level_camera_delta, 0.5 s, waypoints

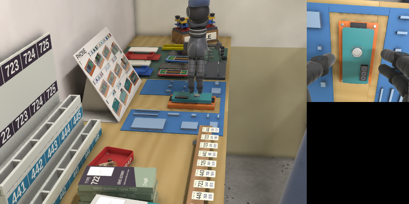R 141 569 1417, 0 100 0, -19 0 -98, 81, tips 0 -53 177, 15 51 178, -15 51 178. Camera 657, -1 41 91, 100 4 0

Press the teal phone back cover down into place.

R550410480499501499519t500491500i500510500m500510500
